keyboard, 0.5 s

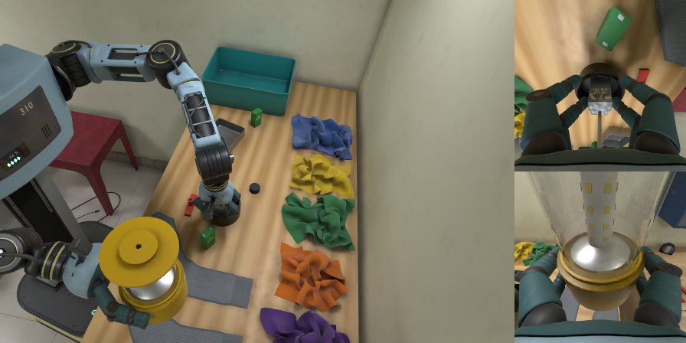R -134 571 233, 96 26 -11, -12 1 -99, 97, tips 19 -56 131, 19 58 131, -19 57 132, -19 -56 131. L -46 764 533, 3 99 17, -98 0 18, 49, tips 19 32 131, 19 -33 131, -19 -23 131, -19 23 131. Base. Camera 847, 6 75 66, 100 -8 0

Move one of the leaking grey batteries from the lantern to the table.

R> x15 L> a46 r39 w26 e28
